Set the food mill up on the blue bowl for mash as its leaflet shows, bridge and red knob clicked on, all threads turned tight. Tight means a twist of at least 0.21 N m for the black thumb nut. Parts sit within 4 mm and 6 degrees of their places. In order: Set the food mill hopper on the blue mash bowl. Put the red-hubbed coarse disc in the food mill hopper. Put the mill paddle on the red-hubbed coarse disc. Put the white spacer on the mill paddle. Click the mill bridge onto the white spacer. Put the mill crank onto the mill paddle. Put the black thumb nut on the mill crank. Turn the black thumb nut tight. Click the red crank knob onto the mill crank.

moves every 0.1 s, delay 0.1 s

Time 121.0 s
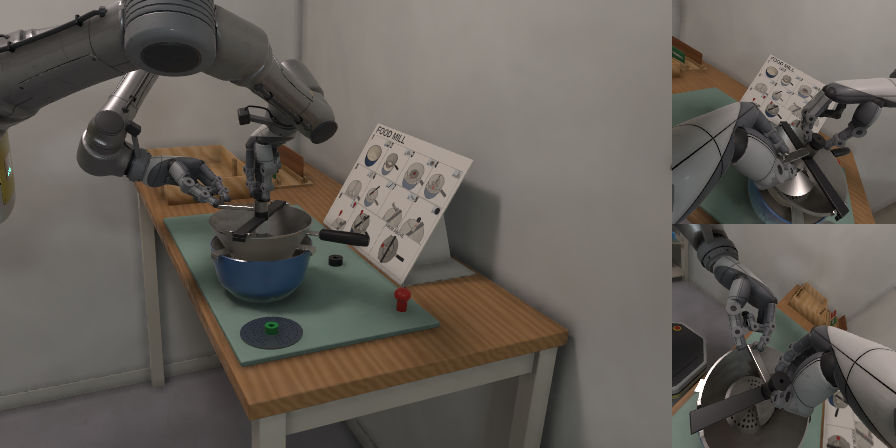C520 R470584534500600498464502593023t515530634i526571635m507569636r489546560e453504440 L449589536577550461454500411007t516466634i517433636m507453580r489457571e411508590

R498498500502537499500t501516496
R499498500501527500500t501516495
R499499501501518500500t501516495
R498499501500510499500t501516496
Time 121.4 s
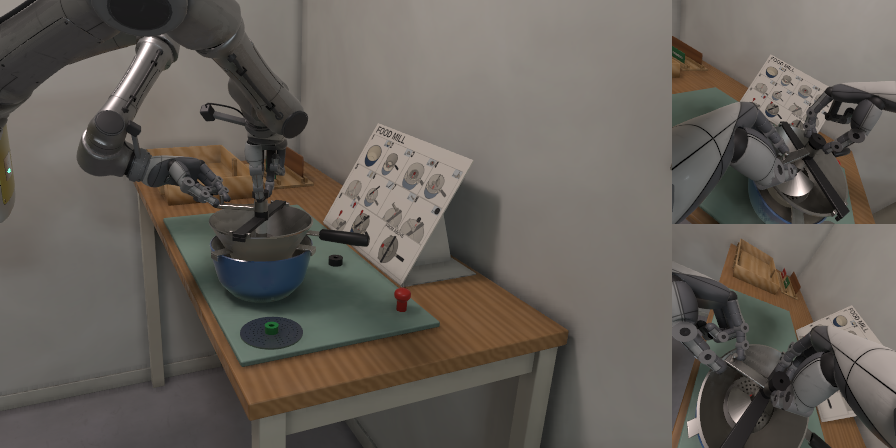C520 R470584534499600500514500599023t515530634i526571635m507569636r489546560e446493437 L449589536577550461455500411007t516466634i517433635m507453580r489457571e411508590

R498498501500504499500t501516496
Rt501516496 Li499500500
Rt502516496
Rt502516496
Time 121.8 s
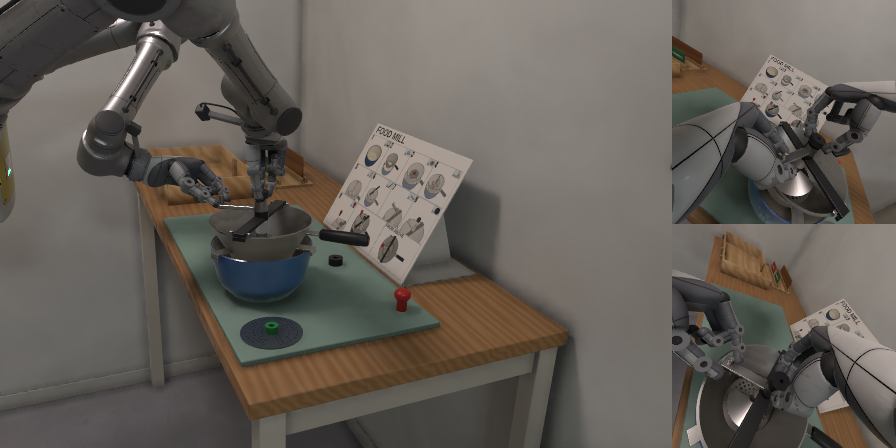C520 R470584534500600500520500598024t515530634i526570635m507569636r489546560e444489439 L449589536577550461455500411007t516466634i516433636m507453580r489457571e412508590

Rt502516496
Rt502516496
R498498502t502516495
Rt502516495 Li500500499
Rt502516495
Rt502516496
Rt502516496
Rt502516496
Rt501511498i499495499m500495498
Rt500503500i500499500m500499500
R498499501500496500500t500500499i500501500m500501500
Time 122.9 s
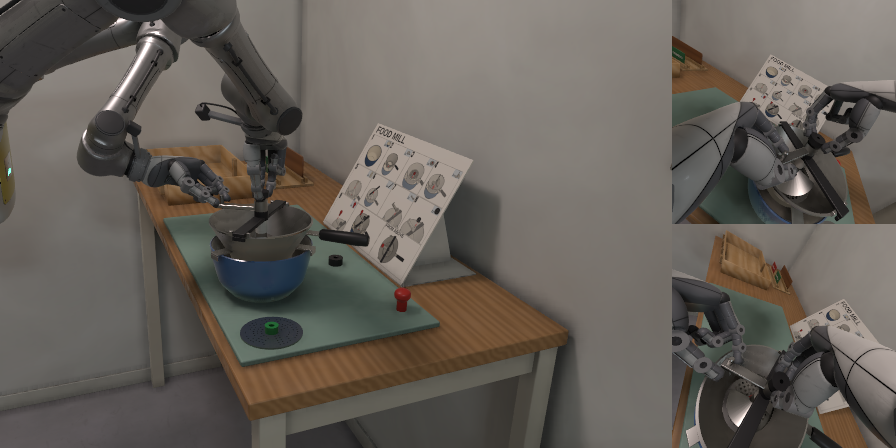C520 R470584535500600500519500598024t515529634i526570635m507569636r489546560e444489440 L449589536577550461455500411008t516466634i517432635m507453580r489457571e411508590

R498499501500485500500t500500499 Li499501501
R498499500500473500500t500500499i500501500m500501500
R499499500500460500500i500502500m500501500
R499499501500452500500t500498500i500504500m500504500 Li500501500
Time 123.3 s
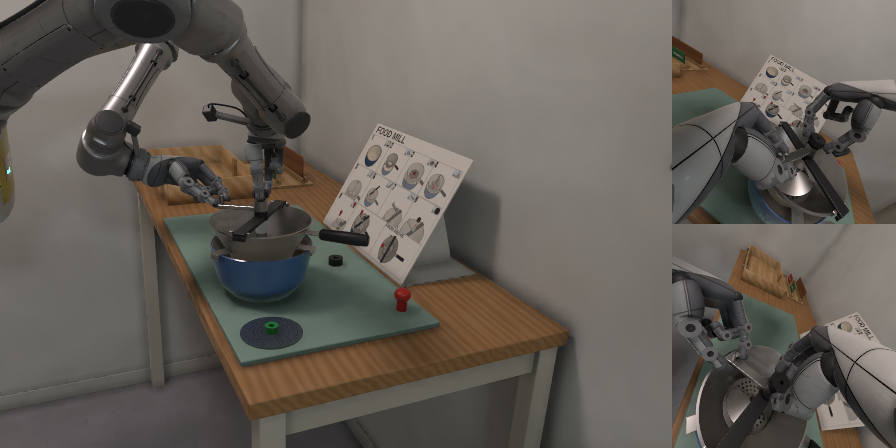C520 R469584535500600500497500600028t515527634i526571635m507570636r489546560e448497436 L449589536577550461455500411007t516466634i516433636m507453580r489457571e411508590

R499500502500448501500t499495500i500506500m500509499r500498504
R498500502500447501500t499496500m500507499r500497507
R497499502500447501500t500498501r500498508
R497500501499448500500r500499506
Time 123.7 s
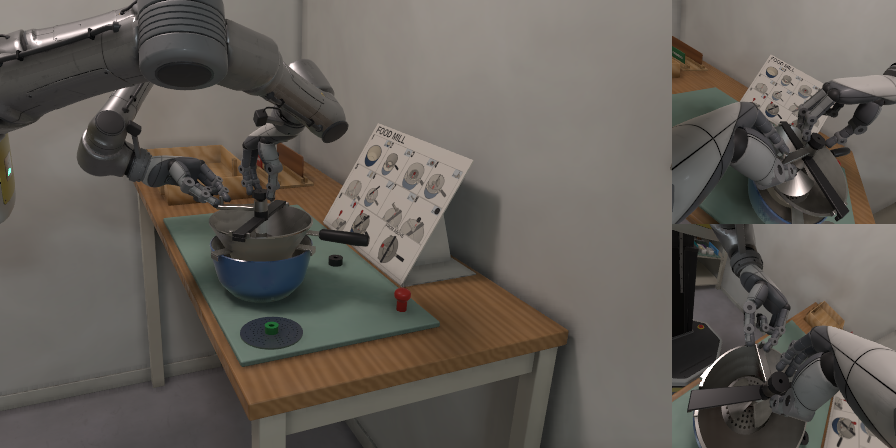C520 R470584535501600501429500570038t514523634i526577635m507578635r489544564e457510445 L449589536577550461455500411007t516466634i516433636m507453580r489457571e411508590

R498500501499447500500m500499500r500500504
R498500501498447500500t500501500e507504553
R497499501498448499500r500500502
R497499501498448499500
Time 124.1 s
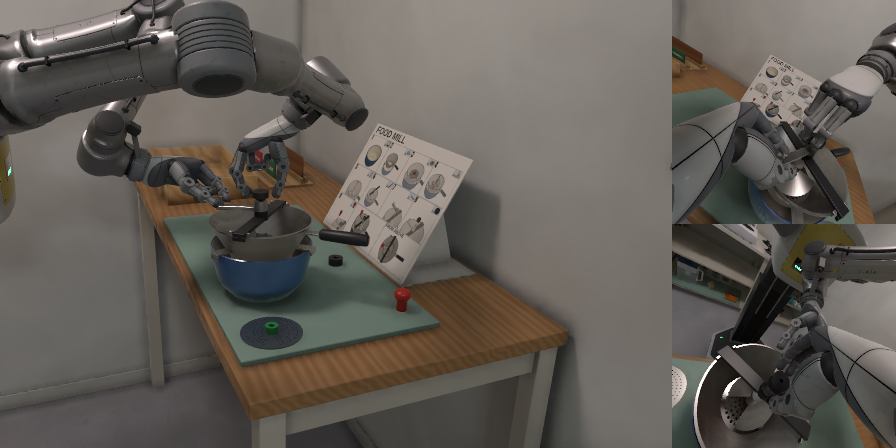C520 R469584535499600502400500497038t514523634i526578635m507578635r489543570e461514464 L449589536577550461455500411007t516466634i516433636m507453580r489457571e411508590

R498499501499447499500
R498499501499447499500e495489535
R498499501498447498500e489475532
R498499501498447498500e486470527
